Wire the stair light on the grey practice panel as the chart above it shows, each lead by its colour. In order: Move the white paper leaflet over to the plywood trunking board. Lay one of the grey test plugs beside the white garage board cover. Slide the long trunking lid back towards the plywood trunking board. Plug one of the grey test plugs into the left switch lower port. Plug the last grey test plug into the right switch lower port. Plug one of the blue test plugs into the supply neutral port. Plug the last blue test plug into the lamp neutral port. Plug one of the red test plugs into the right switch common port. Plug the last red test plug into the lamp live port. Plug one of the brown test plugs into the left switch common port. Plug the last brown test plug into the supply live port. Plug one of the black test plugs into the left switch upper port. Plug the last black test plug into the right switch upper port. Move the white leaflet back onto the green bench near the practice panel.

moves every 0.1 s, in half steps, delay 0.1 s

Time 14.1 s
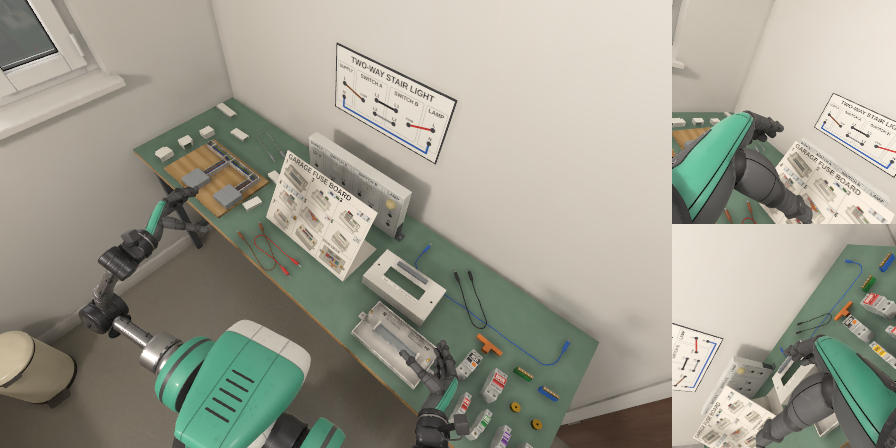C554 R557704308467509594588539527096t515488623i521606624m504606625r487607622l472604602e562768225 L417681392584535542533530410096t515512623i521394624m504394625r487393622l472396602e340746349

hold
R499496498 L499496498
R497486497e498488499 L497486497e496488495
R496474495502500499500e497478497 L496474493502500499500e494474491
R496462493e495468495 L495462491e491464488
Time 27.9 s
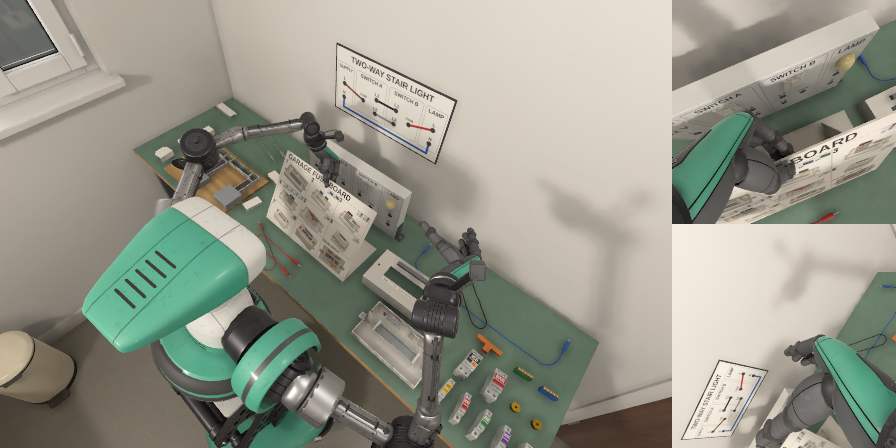C554 R563647351486509599592539509096t515488623i521606624m504606625r487607622l472604602e541708261 L501724455491581442440449438000t515462624i524449625m506449625r490460559l479460554e409673440

L495494495501500498500
L491492490505500495500e479486499
L486488485507500494500r499499499l500499498e467474494
L480484481508500492500
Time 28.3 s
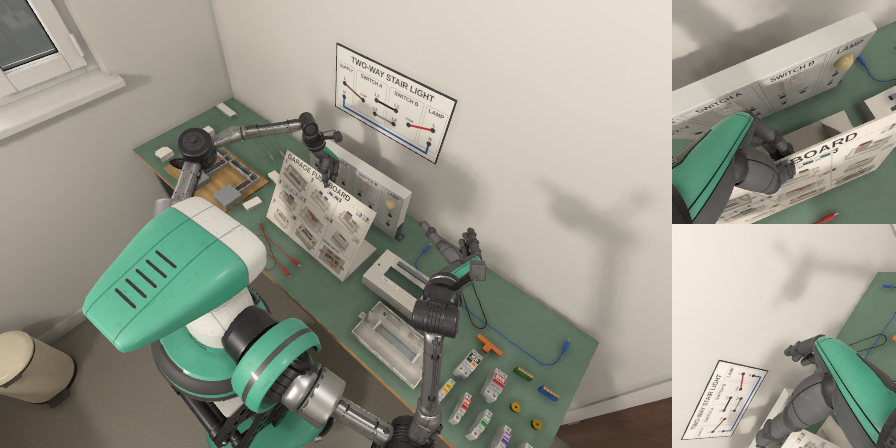C554 R563647351486509599592539509096t515488623i521606624m504606625r487607622l472604602e541708261 L500723454493582443439451437000t515462624i524449625m506449625r490459557l479459552e407672440

L475480476510500491500
L472478472511500489500r500498499
L469476469513500486500
L469466469513500486500
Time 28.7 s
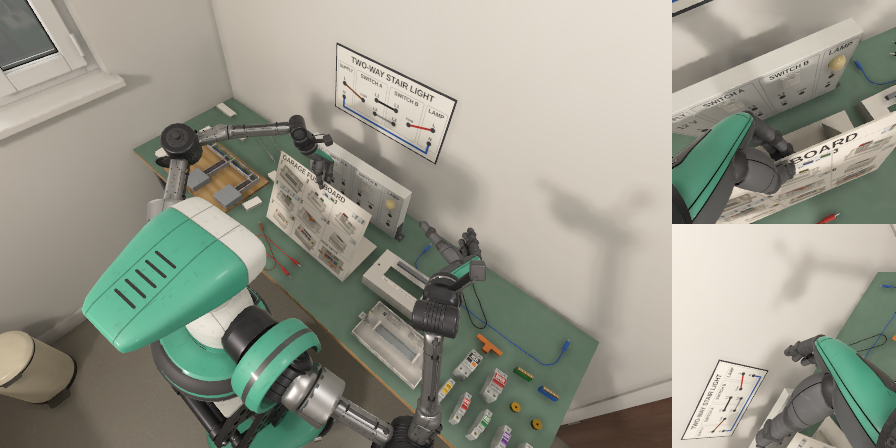C554 R563647351486509599592539509096t515488623i521606624m504606625r487607622l472604602e541708261 L496720449498586450436460434000t515462624i524449625m506449625r490458556l478458551e396668440

L480434481
L488404495
L478398512
L457414526
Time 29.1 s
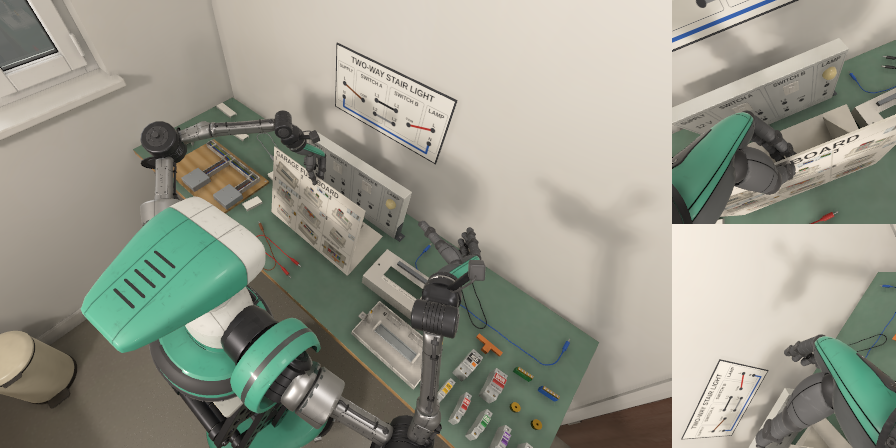C554 R563647351486509599592539509096t515488623i521606624m504606625r487607622l472604602e541708261 L491705446504589455434469432000t515462624i524449625m506448625r490457556l478458551e387663437

L431446544e458512497
L413476553
L409492556
L417496552
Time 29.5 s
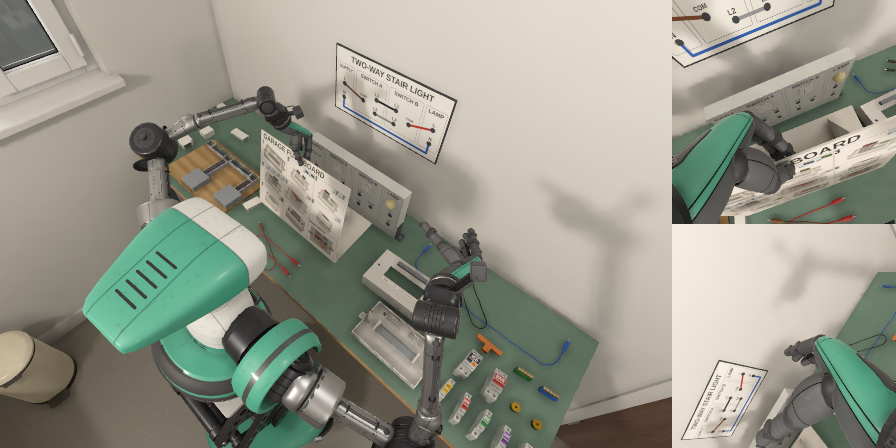C554 R563647351486509599592539509096t515488623i521606624m504606625r487607622l472604602e541708261 L478695453504589455434468432000t514462624i524450625m506448625r490457556l478458551e380666436

L429498544
L441498535
L453498527
L466498522
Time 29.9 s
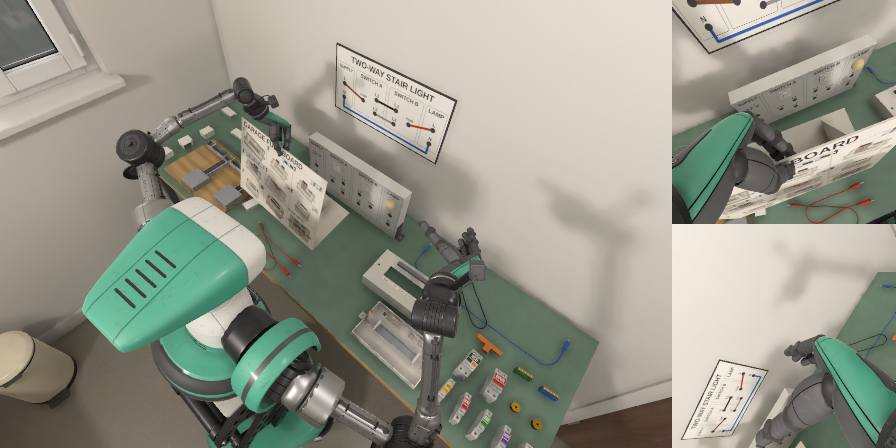C554 R563647351486509599592539509096t515488623i521606624m504606625r487607622l472604602e541708261 L463695463504589455434468432000t514462624i524449625m506448625r490457556l478458551e370670435

L480498512
hold
hold
hold
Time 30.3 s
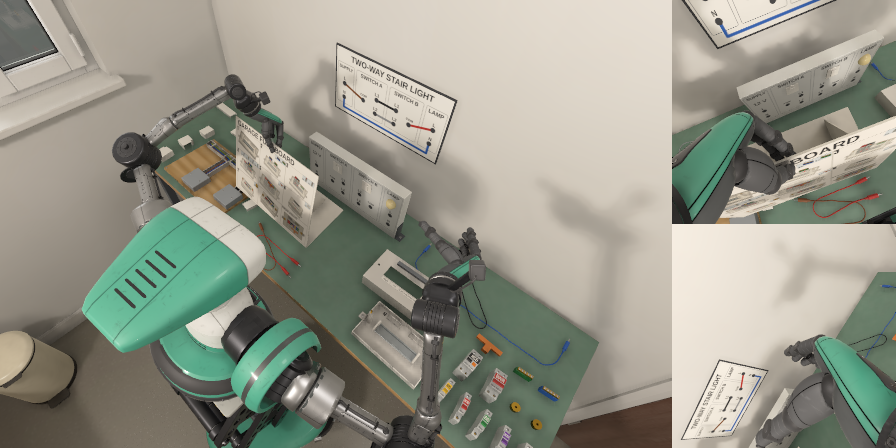C554 R563647351486509599592539509096t515488623i521606624m504606625r487607622l472604602e541708261 L458695466504589455434468432000t514462624i524449625m506448625r490457556l478458551e368672434

hold
hold
L500498500 B499503500
B498508500
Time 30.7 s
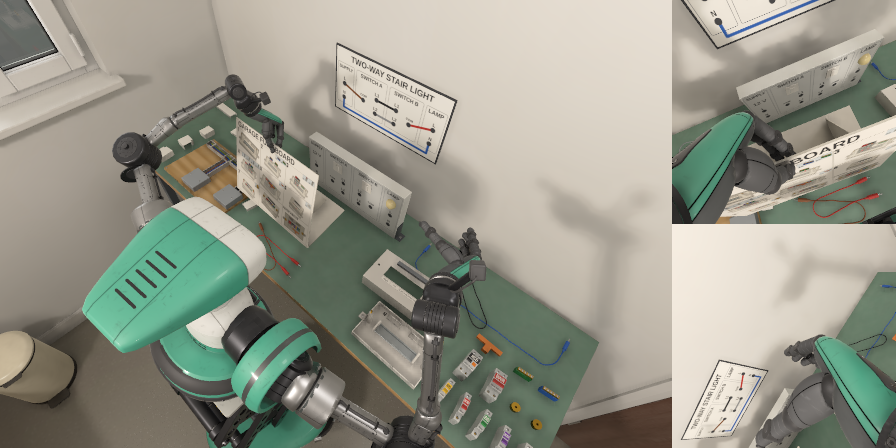C554 R563647351486509599592539509096t515488623i521606624m504606625r487607622l472604602e541708261 L458695466504589455434468432000t514462624i524450625m506448625r490457556l478458551e368672435

B497513500
B496518500
B494524500
B493529500
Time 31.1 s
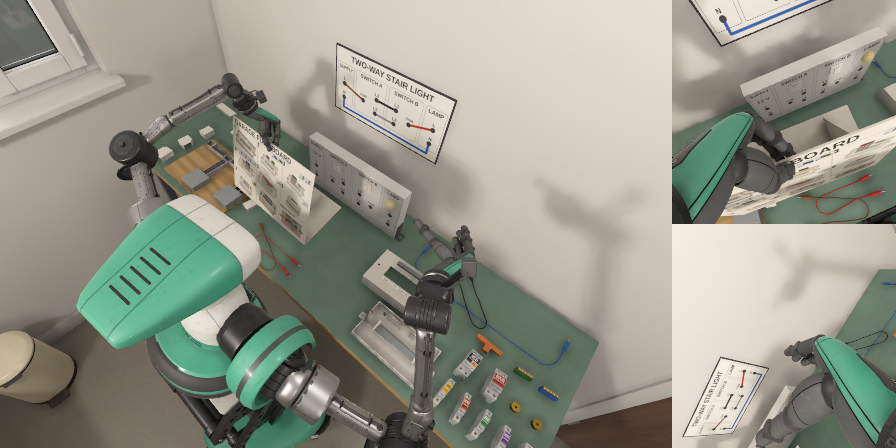C554 R559647354486509599592539509096t515488623i521606624m504606625r487607622l472604602e537708263 L454695468504589455434468432000t514462624i524449625m506448625r490457556l478458551e364672437

B492533500
Lt504481492 B490537500
B489541500
B489545499
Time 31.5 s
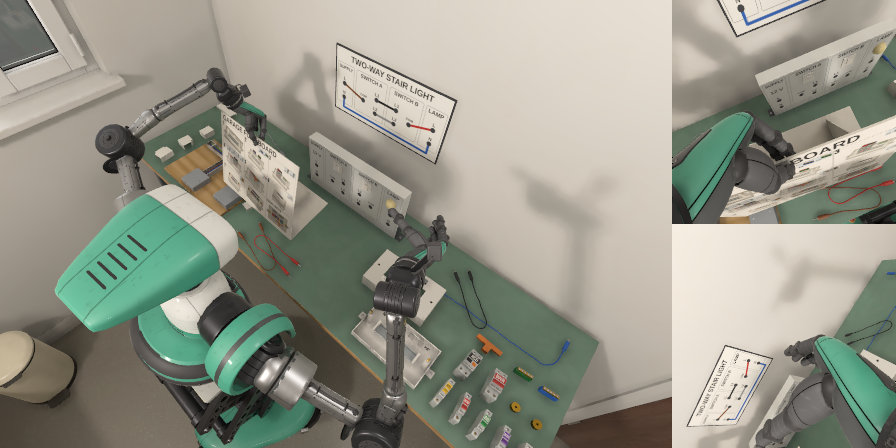C554 R547647361486509599592539509096t515488623i521606624m504606625r487607622l472604602e524708270 L441695476504589455434468432000t515462624i524449625m506448625r490457556l478458551e351672444

B489548499
B488550500
B487551500
B486553500
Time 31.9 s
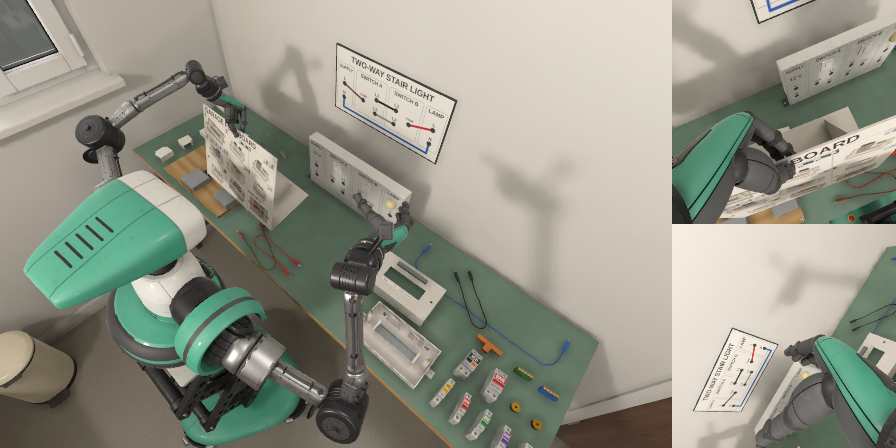C554 R526647373486509599592539509096t515488623i521606624m504606625r487607622l472604602e501708283 L421695488504589455434468432000t515462624i524449625m506448625r490457556l478458551e328672457

B486554500
B486555500
B486554500
B487553500
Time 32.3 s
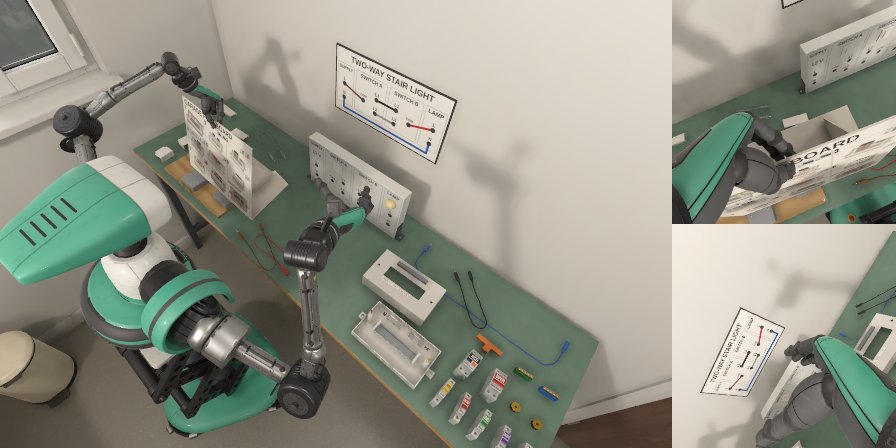C554 R507647382486509599592539509096t515488623i521606624m504606625r487607622l472604602e485708292 L402695497504589455434468432000t515462624i524449625m506448625r490457556l478458551e312672466

B487552500
B488550499
B488548499
B489545500
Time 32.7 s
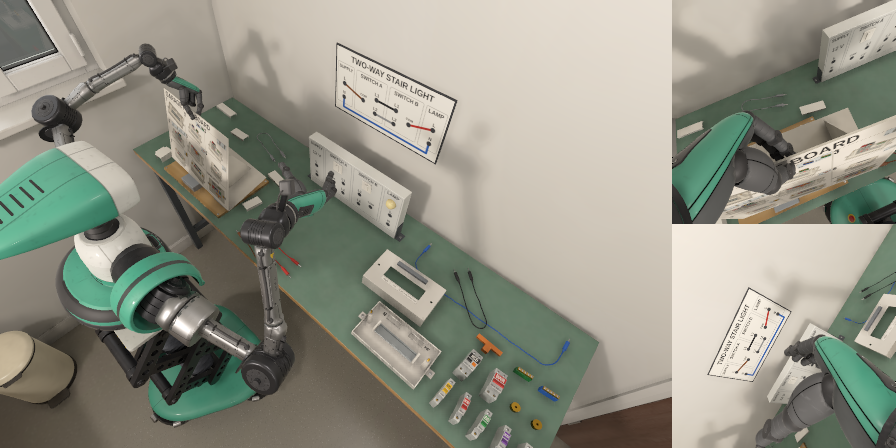C554 R487647394486509599592539509096t515488623i521606624m504606625r487607622l472604602e465708303 L382695509504589455434468432000t515462624i524449625m506448625r490457556l478458551e292672477

B489541500
B491537500
B492533500
B493529500
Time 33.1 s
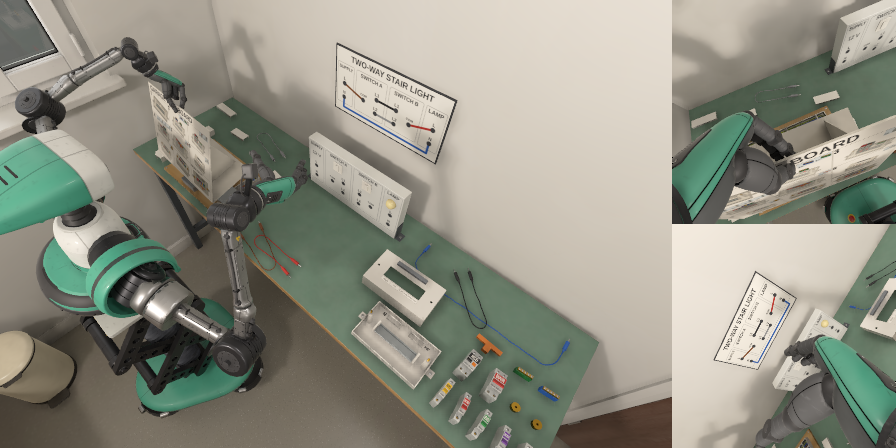C554 R470647403486509599592538509096t515488623i521606624m504606625r487607622l472604602e449708312 L366695518504589455434468432000t515462624i524449625m506448625r490457556l478458551e276672486

B494524500
B495519500
B496513500
B498508500
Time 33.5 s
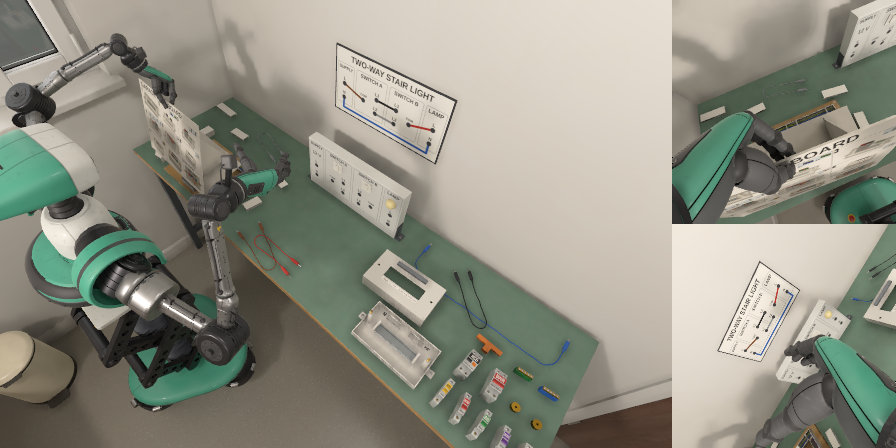C554 R461647409486509599592538509096t515488623i521606624m504606625r487607622l472604602e439708318 L356695524504589455434468432000t515462624i524449625m506448625r490457556l478458551e267672492

hold
hold
hold
hold
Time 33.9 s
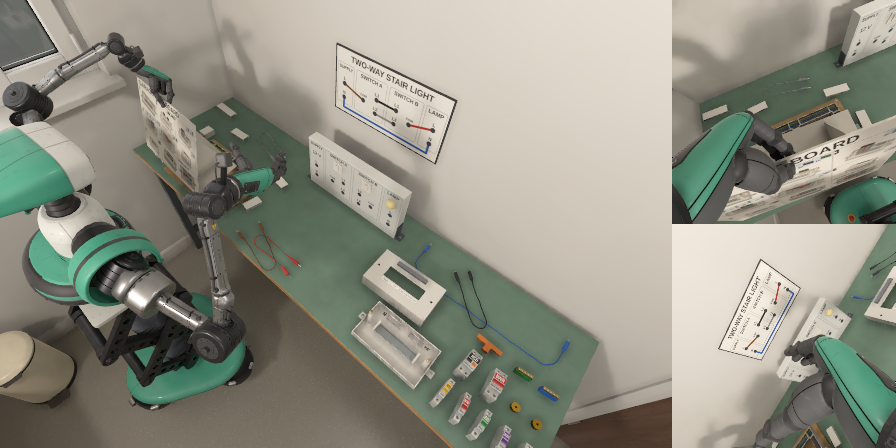C554 R460647409486509599592539509096t515488623i521606624m504606625r487607622l472604602e437708319 L355695524504589455434468432000t515462624i524449625m506448625r490457556l478458551e265672493

hold
L484498509
L469498517
L457498524500498500500
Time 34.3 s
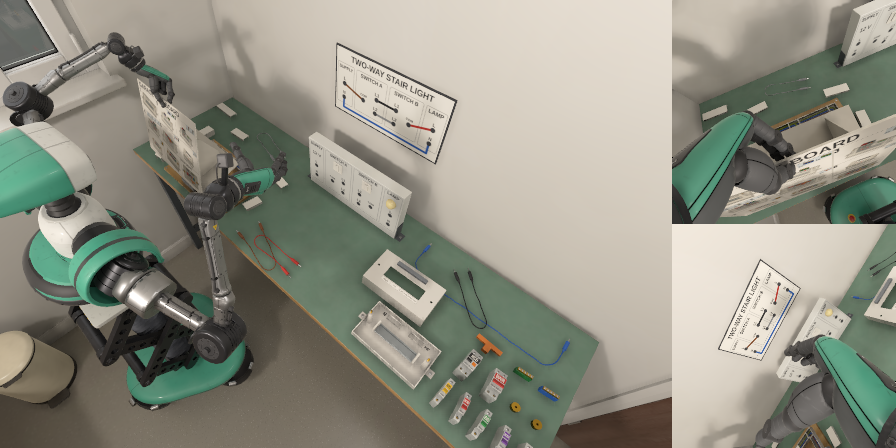C554 R460647409486509599592539509096t515488623i521606624m504606625r487607622l472604602e437708319 L354695525504589455434468432000t515462624i524449625m506448625r490457556l478458551e264672493

L446498531
L431502537500498500500
L423512537500496500500
L434538522500496500500
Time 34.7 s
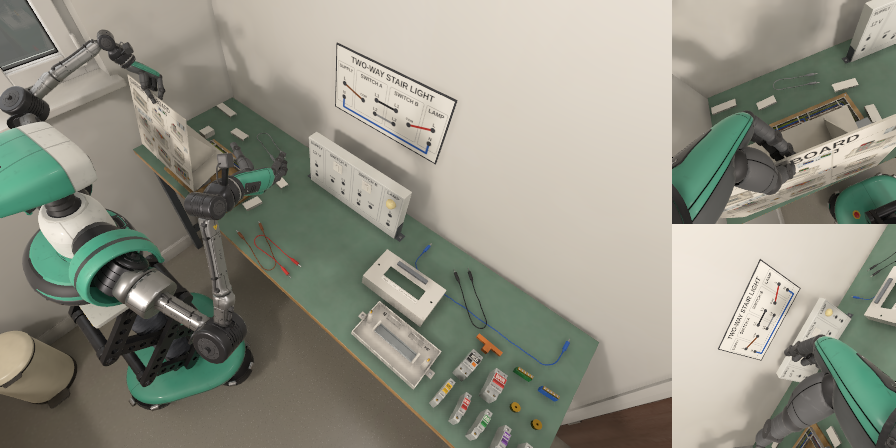C554 R460647409486509599592539509096t515488623i521606624m504606625r487607622l472604602e437708319 L340696533505589455435469431000t515462624i524449625m506448625r490457556l478458551e257677491

L454560504499496502500
L477558498499496502500
L496540501499498502500
L508522508495500505500
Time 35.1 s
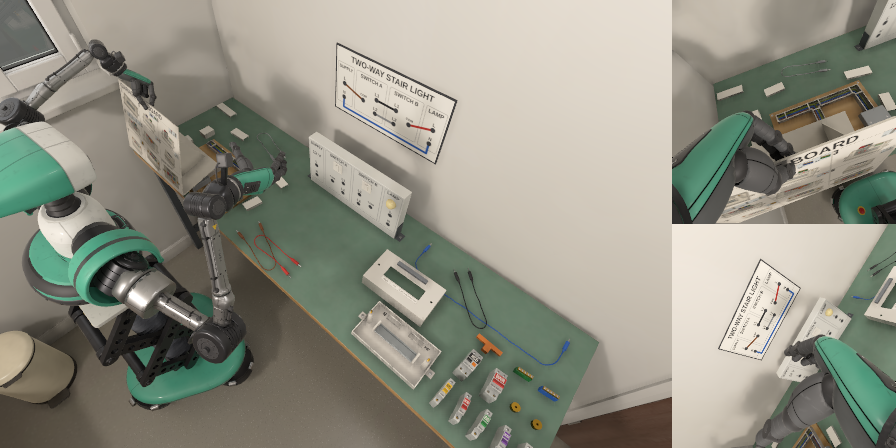C554 R459647409486509599592539509096t515488623i521606624m504606625r487607622l472604602e437708319 L332706534506589455437468429000t515462624i524449625m506448625r490457556l478458551e252684489

L516510514493500506500
L519506516493500506500
L517508516494500508500
L515506517494500508500
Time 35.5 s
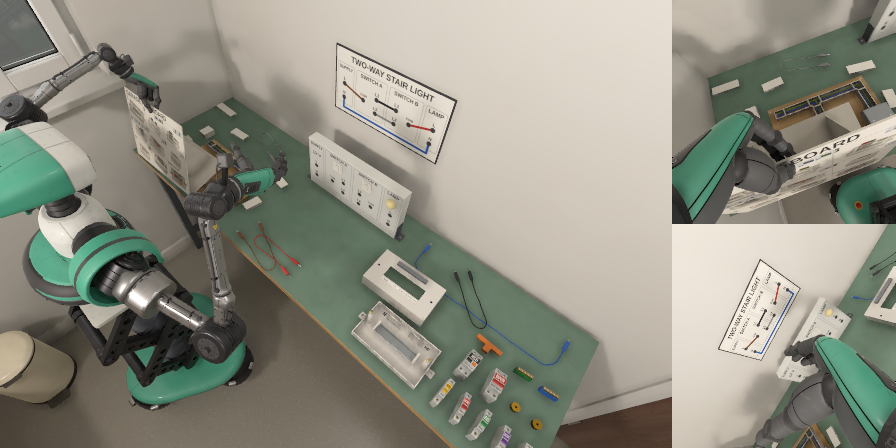C554 R460647409486509599592539509096t515488623i521606624m504606625r487607622l472604602e437708319 L335710537502587450439462431000t515462624i524449625m506448625r490457556l478458551e257680492

L515506517493500506500
L515506517493498506500
L517508516494500508500
L517510516494500508500
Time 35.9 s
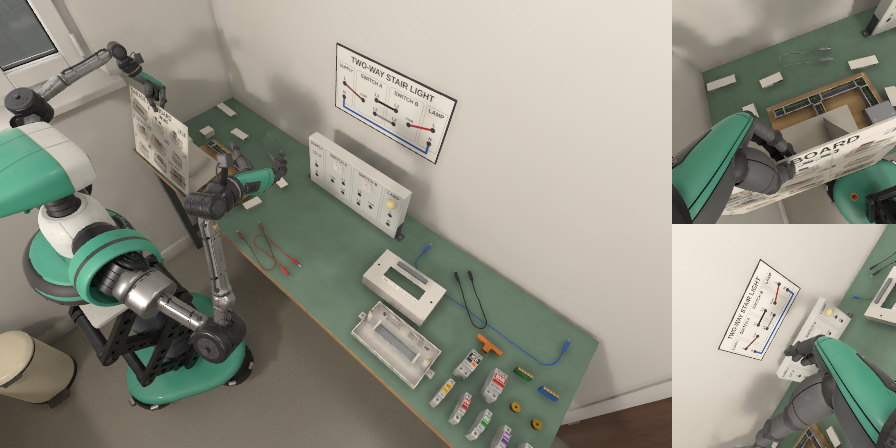C554 R459647409486509599592539509096t515488623i521606624m504606625r487607622l472604602e437708319 L338711541498584446441455433000t515462624i524449625m506448625r490457556l478458551e265676494

L517510516493500506500i497509497m499510495e537496513
L514508515493500506500
L512508513493500506500
L509508510495500505500
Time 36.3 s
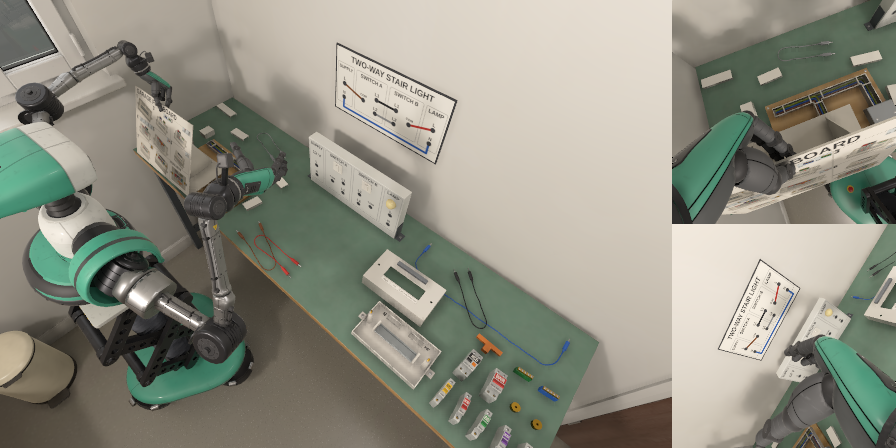C554 R460647409486509599592539509096t515488623i521606624m504606625r487607622l472604602e437708319 L341713544493581442443449436000t515462624i524450626m505448625r490457556l478458551e273674497

L506508507497500503500
L503506503
hold
hold
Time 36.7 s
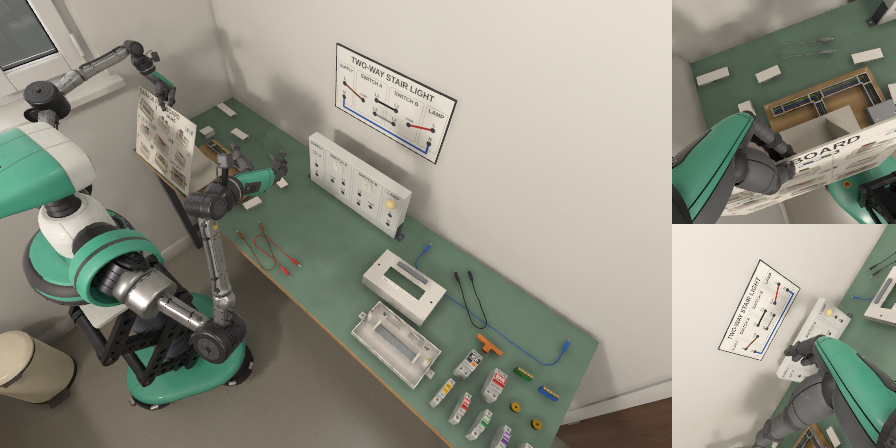C554 R460647409486509599592539509096t515488623i521606624m504606625r487607622l472604602e437708319 L343714545492580440444447437000t515462624i524450626m505448625r490457556l478458551e276674498

hold
L500498500
hold
hold
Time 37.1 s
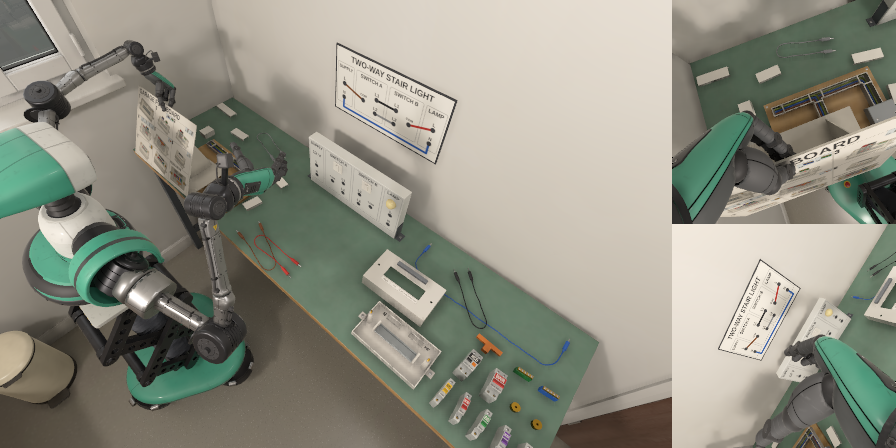C554 R460647409486509599592539509096t515488623i521606624m504606625r487607622l472604602e437708319 L343714546492580440444447437000t515462624i524450626m505448625r490457556l478458551e276674498

hold
Lt503484494i498507497m500508496
Lt501493498i499503499m500503498
Lt500501500i500499500m500499500
Lt500501500i500499500
Lt500501500i500498500m500499500
Lt500502500i500498500m500498500
Lt501504500i500495500m500495500
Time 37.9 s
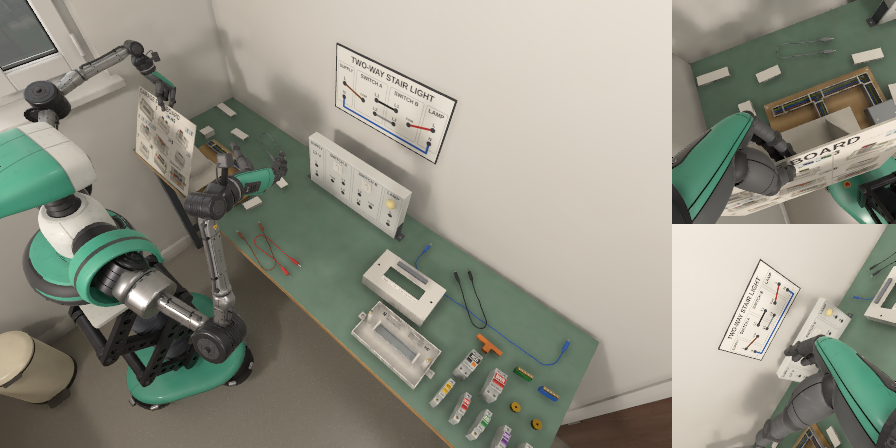C554 R460647409486509599592539509096t515488623i521606624m504606625r487607622l472604602e437708319 L343714546492580440444447437003t514464624i524447626m505446626r490457556l478458551e276674498

Lt501510500i500487500m500488500r500501502l500501501
Lt501514500i500482500m500485500r500502506l501502505
Lm501488500r500501504l500501504
Lt500505500r500503504l501501506
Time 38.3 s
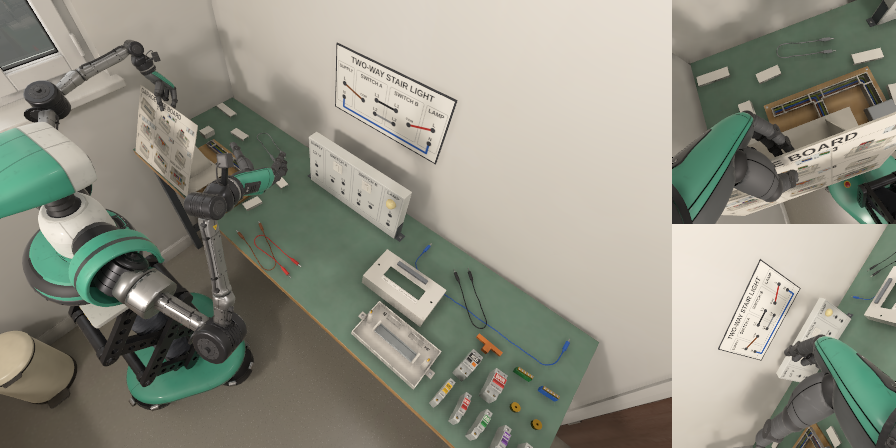C554 R460647409486509599592539509096t515488623i521606624m504606625r487607622l472604602e437708319 L343714545492580440444447437029t515476624i524432626m505432625r490459560l478460554e276674498

Lr500502504
Ll501501504
Ll500500502
Lr500500502l500500501
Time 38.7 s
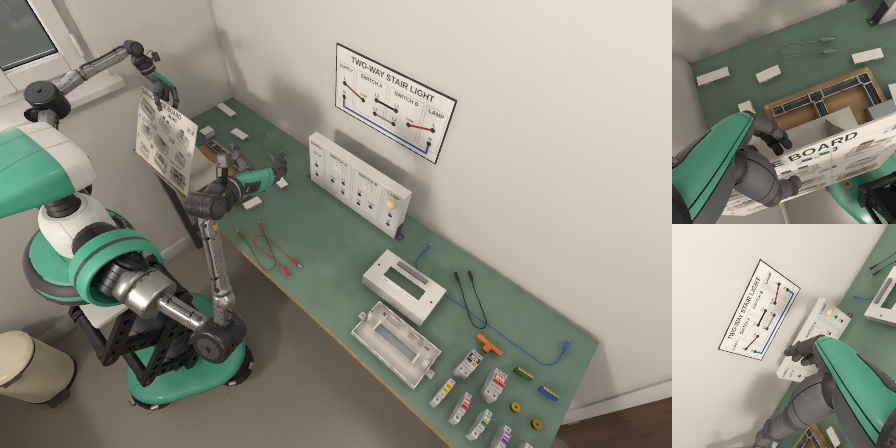C554 R460647409486509599592539509096t515488623i521606624m504606625r487607622l472604602e437708319 L343714545492580440444447437036t515479624i524428626m506429626r490461564l479461559e276674498

L505488505r500499501
L511472511r500499501
L514456515
L514446515
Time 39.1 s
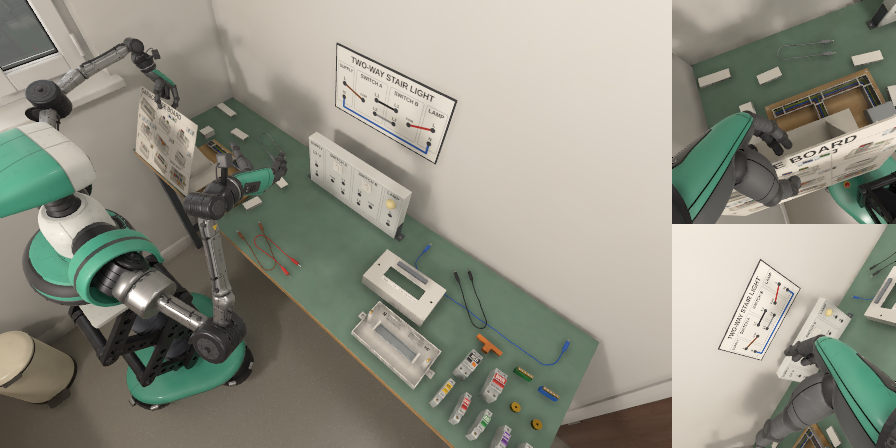C554 R459647409486509599592539509096t515488623i521606624m504606625r487607622l472604602e437708319 L344712547492580440444447437036t515479624i524428626m506429626r490460565l479461559e279673498

L499448498
L480456479
L466470466
L463480462
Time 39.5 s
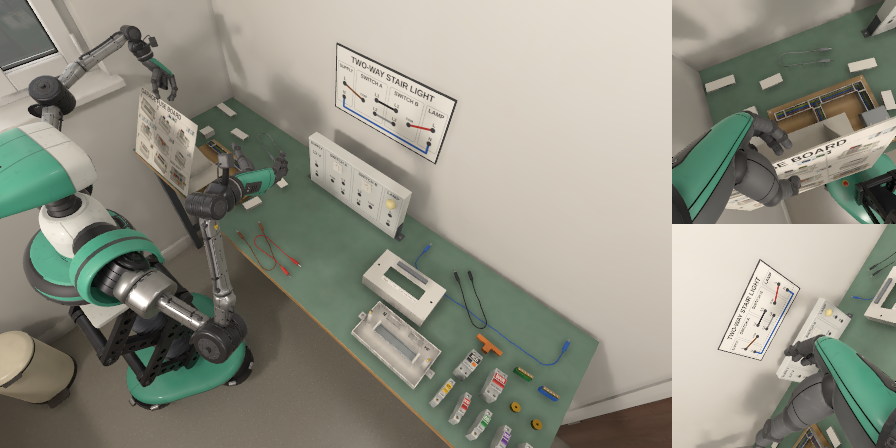C554 R460647409486509599592539509096t515488623i521606624m504606625r487607622l472604602e437708319 L344701546492580440444447437036t515479624i524428626m506429626r490460566l479461559e281669497

L477490475
L491498490
hold
L502500501
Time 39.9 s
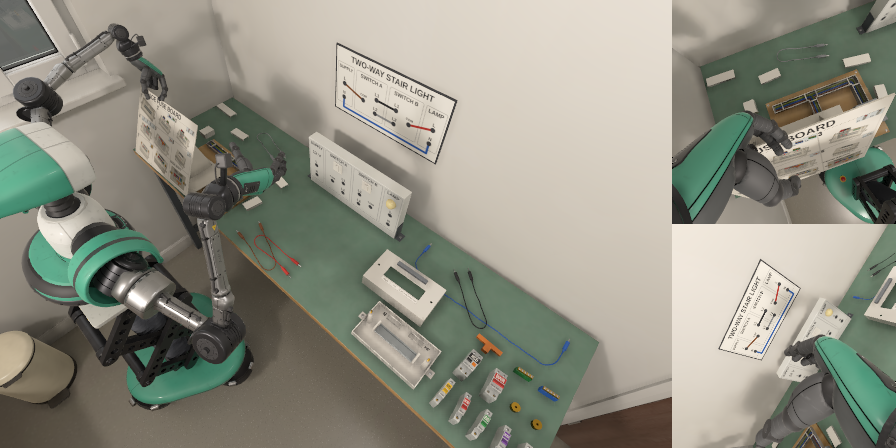C554 R459647409486509599592539509096t515488623i521606624m504606625r487607622l472604602e437708319 L339699541492580440444447436036t515479624i524428626m506429626r490460566l479461559e273670495

hold
L498498499
L483488492503498497500
L467478486507498494500
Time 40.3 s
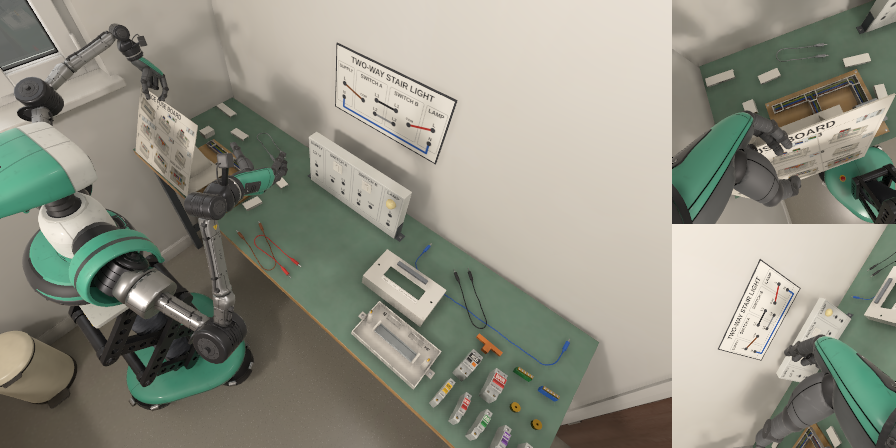C554 R460647409486509599592539509096t515488623i521606624m504606625r487607622l472604602e437708319 L338699541492580440444447436036t515479624i524428626m506429626r490460566l479461559e272670495

L461496494511494487500
L464528506513488480500
L461544488520484474500
L454540454525482470500
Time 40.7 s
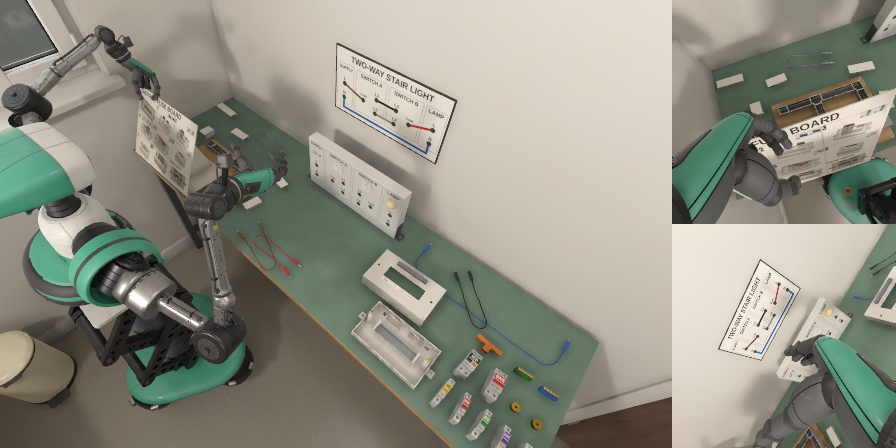C554 R460647409486509599592539509096t515488623i521606624m504606625r487607622l472604602e437708319 L332699540502584446443457430036t515479624i524428626m506429626r490460566l479461559e261675492

L448522429530480467500
L443506418530480467500e425656423
L438494417531482471500
L434488418531484475500
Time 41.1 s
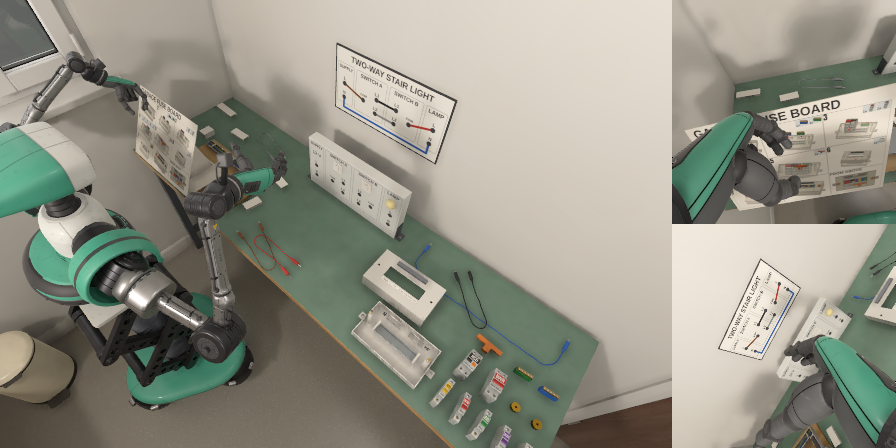C554 R459647409486509599592539509096t515488623i521606624m504606625r487607622l472604602e437708319 L323705529530590467447487416036t515479624i524428626m506429626r490460566l479461559e240705479

L438484424527486478500
L441484429522488482500
L451486443515492488500
L464488458511496493500e507538463
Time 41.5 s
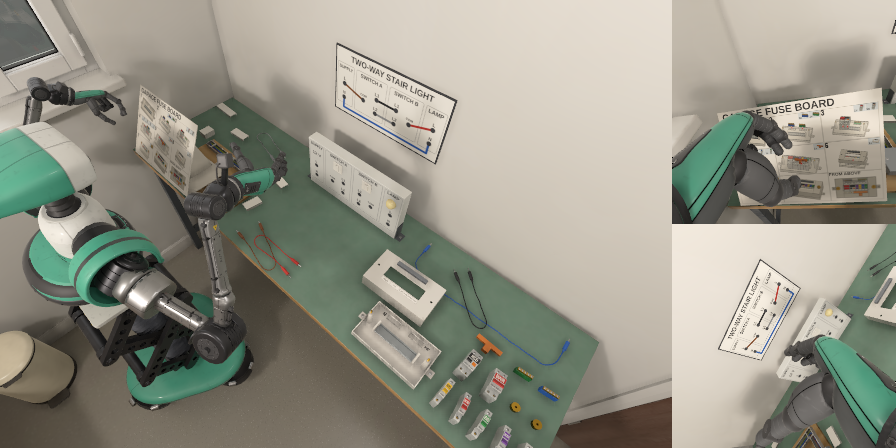C554 R460647409486509599592539509096t515488623i521606624m504606625r487607622l472604602e437708319 L309701512549587494459517410036t515479624i524428626m506429626r490460566l479461559e239734459

L479492477
L491498490500500500500
hold
hold
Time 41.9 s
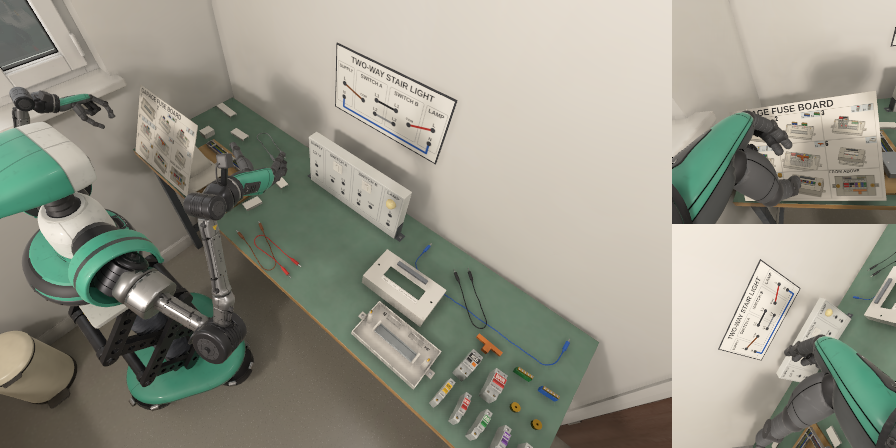C554 R460647409486509599592539509096t515488623i521606624m504606625r487607622l472604602e437708319 L305700508552586498461521410036t515479624i524428626m506429626r490460566l479461559e239736456

hold
B504499505
B512497515
B523496527
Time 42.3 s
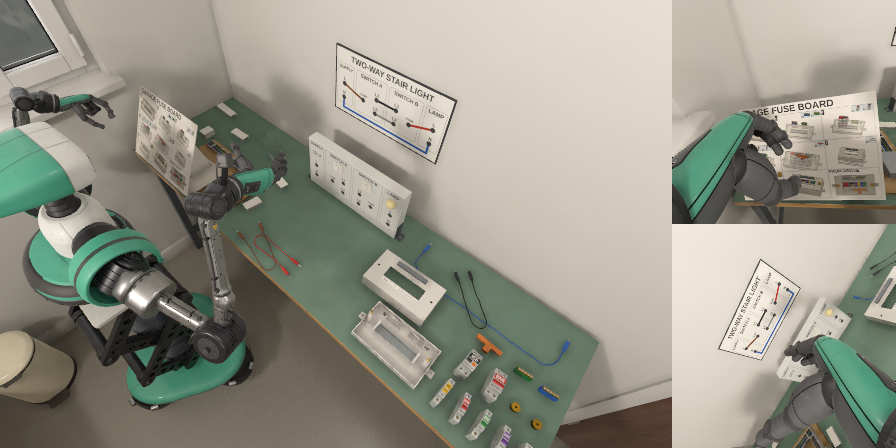C554 R459647410486509599592538510096t515488623i521606624m504606625r487607622l472604602e438708319 L305700507552586498461521410036t515479624i524428626m506429626r490460566l479461559e239736456

B531494537
B537493544
B540493548
B540493547
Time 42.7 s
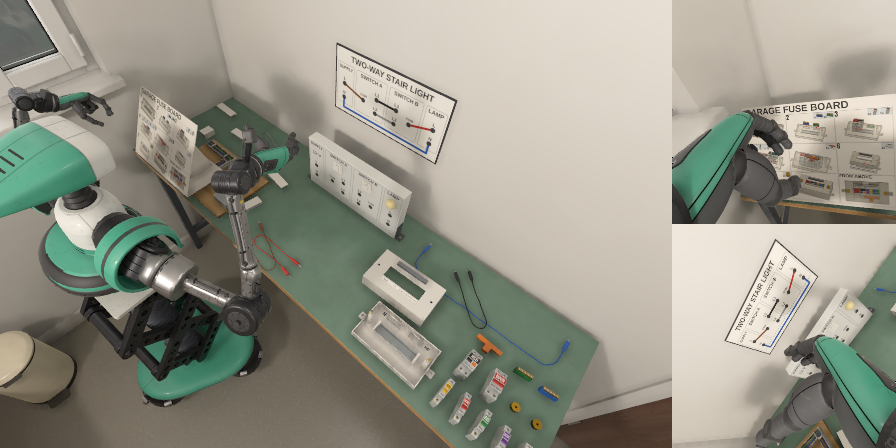C554 R468647434474509596590539520096t515488623i521606624m504606625r487607622l472604602e460708345 L303700513551586504472520406036t515479624i524428626m506429626r490460566l479461559e243736453

B536493544
B530494537
B522496527
B512498515
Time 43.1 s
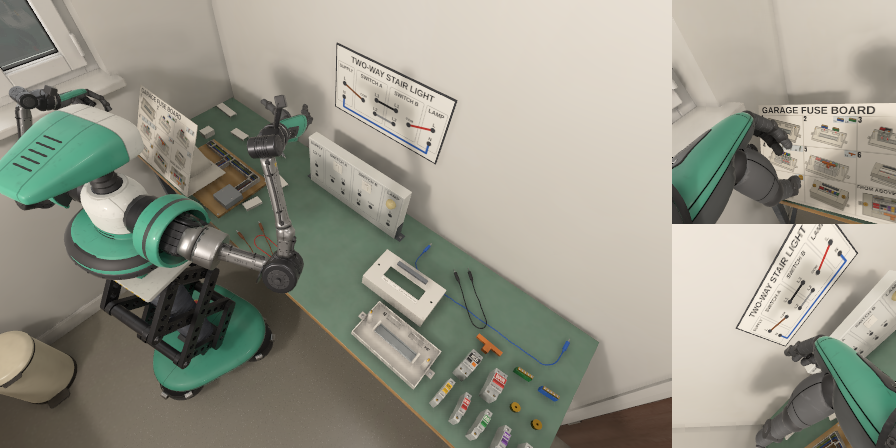C554 R473647461463509592587539531096t515488623i521606624m504606625r487607622l472604602e474708368 L299700518550586510484520403036t515479624i524428626m506429626r490460566l479461559e247736452

hold
L494498493
hold
hold
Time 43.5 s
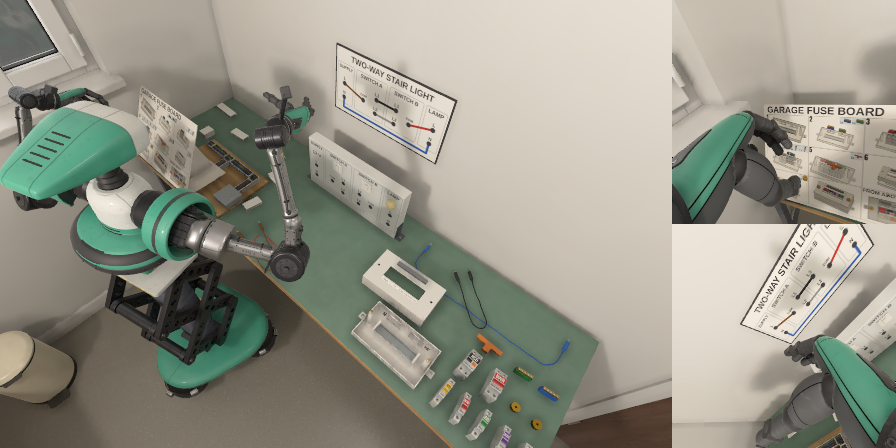C554 R472647463461509592586538533096t515488623i521606624m504606625r487607622l472604602e475708370 L298700518550586511486521403036t515479624i524428626m506429626r490460566l479461559e247736451

hold
hold
hold
hold
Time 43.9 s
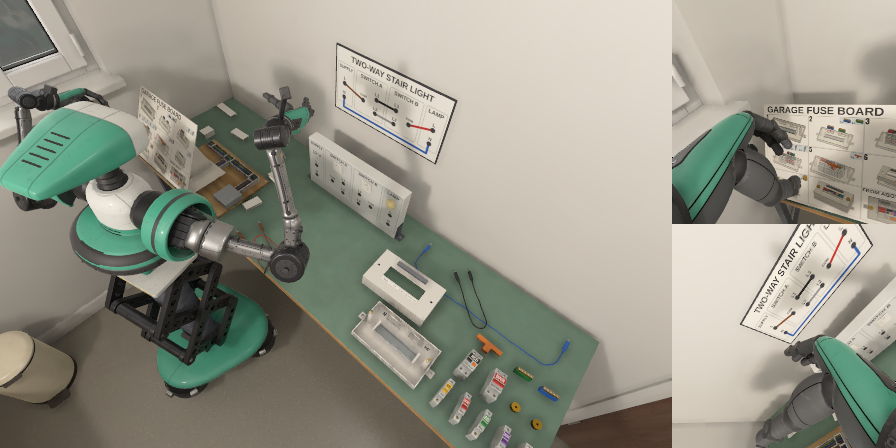C554 R473647464461509592586539533096t515488623i521606624m504606625r487607622l472604602e475708370 L299700519550586510485520403036t515479624i524428626m506429626r490460566l479461559e247736451

hold
Ri499500500m500493500r500499500
Ri497500500m500467494r500480501l501492504
Ri495500500m501445473r501448487l503463506
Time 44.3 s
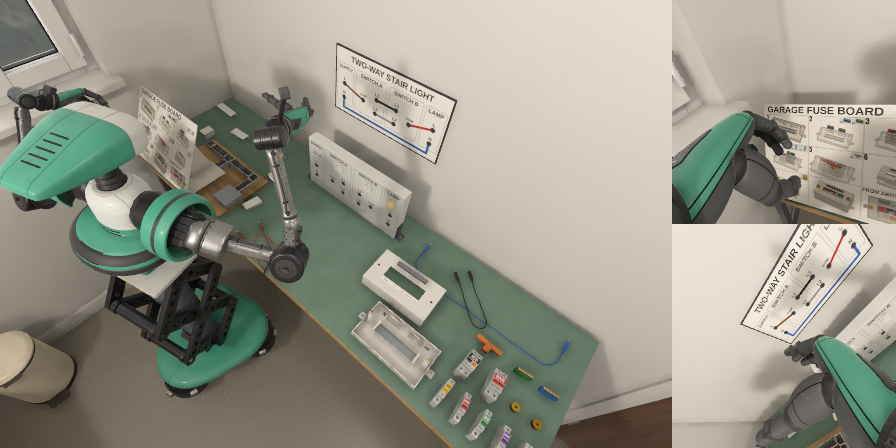C554 R473647463461509592586539533096t515488623i521606624m504604625r487606622l472604602e475708370 L298700518550586511486521403036t515479624i524428626m506429626r490460566l479461559e247736451

Rm502451457r502438457l507439486
Ri497500500m502474462r502461448l506448460
Rm501493480r502488463l504476456
Rm500498493r501499488l500497472
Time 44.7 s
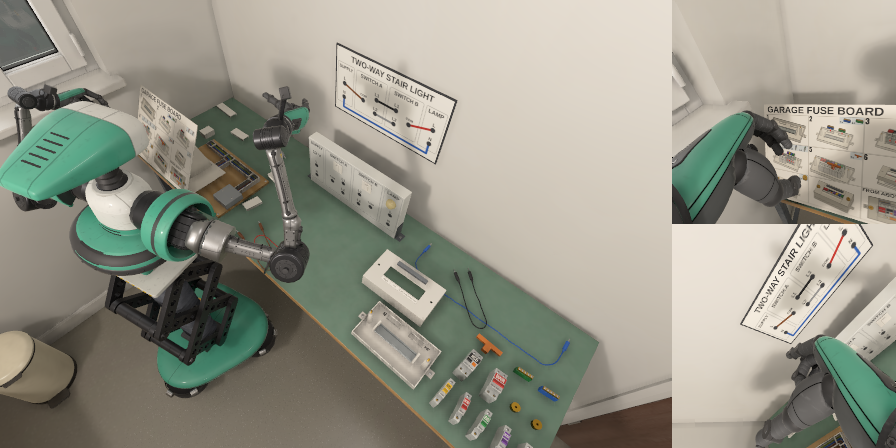C554 R473647463461509592586539533072t515488623i516604624m506545585r489540582l478542588e475708370 L298700518550586511486520403036t515479624i524428626m506429626r490460566l479461559e247736451

Rm500500495r500500498l500500492
R501502504t500502501i500493502m500500496r500500497l500501496
R505518519497498503500t500508501i500488501
R510534539491496506500t500512501i500485498
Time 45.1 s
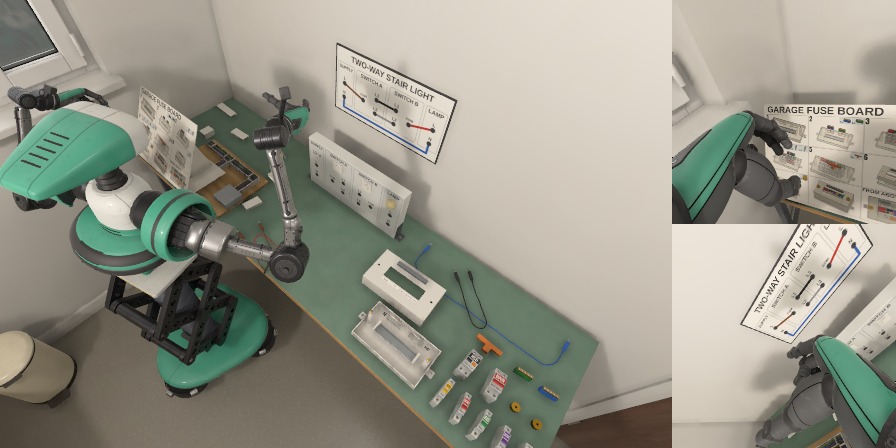C554 R473647464461509592586539533070t515488623i515603624m506544575r490540569l479539561e475708370 L298700518550586511486520403036t515479624i524428626m506429626r490460566l479461559e247736451

R512552559488492508500t500513501i500489494
R509562572485490506500i500489487
R499570581483488505500i501489485e507490527
R490572584482488503500t500501497i501490489
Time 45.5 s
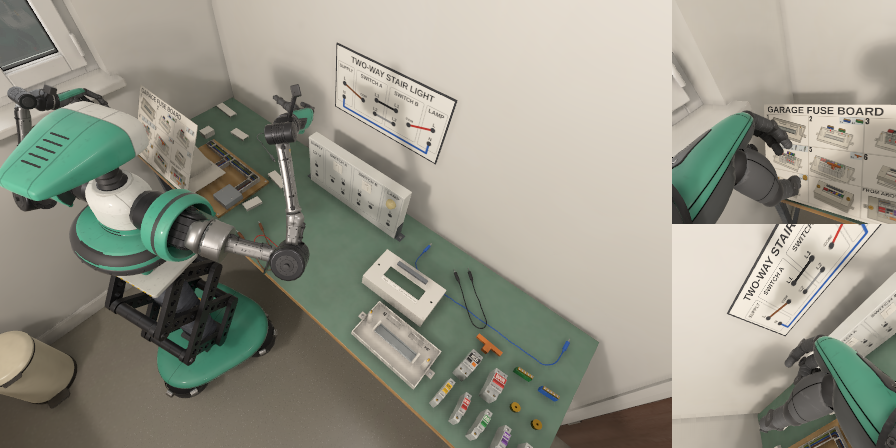C554 R474658475456515588582545534045t515503626i515584618m506544575r490540566l478539560e475706371 L298700518550586511486520403036t515479624i524428626m506429626r490460566l479461559e247736451

R476572587482488501500t500505493i501490496
R467570586481486499500t501511485
R458568582480486495500t501511484i501495500
R453568577479486491500t500509489i500496500
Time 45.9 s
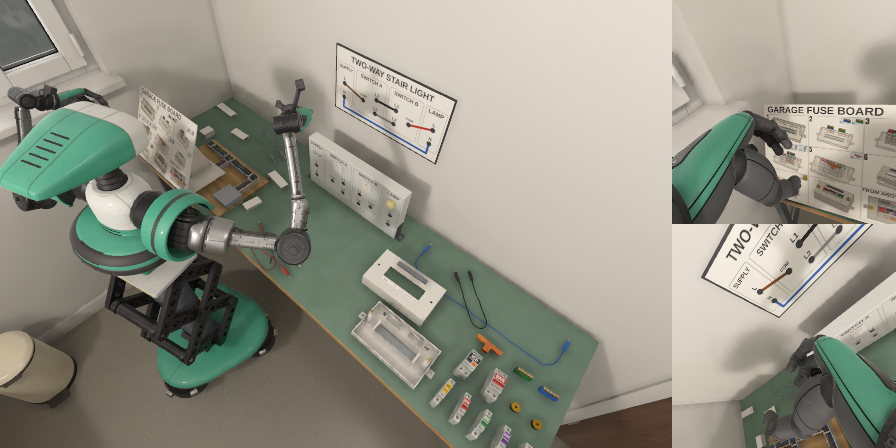C554 R470674493447526581578551535032t516510618i517571608m506544575r490540566l478539560e477709384 L298700518550586511486520403036t515479624i524428626m506429626r490460566l479461559e247736451

R448568574478484489500t500509495
R443566572480484487500t500508499
R439566566479484485500t500505498i501493497m500500499r500500499l500500499
R436568561478484481500t500498500i500500499m501500500l501500500
